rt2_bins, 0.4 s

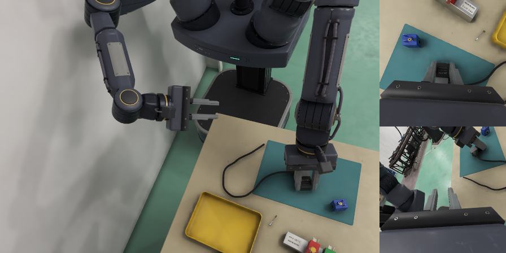R 485 141 999, -54 71 -46, 80 25 -55, 24. L 535 417 871, 38 17 -91, 43 -90 1, 29. Camera 828 384 1648, -36 -37 -86, -46 87 -18

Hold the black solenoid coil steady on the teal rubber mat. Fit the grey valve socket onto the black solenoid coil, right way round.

0 128 128 128 128 128 128 199 128 128 128 128 128 128 149
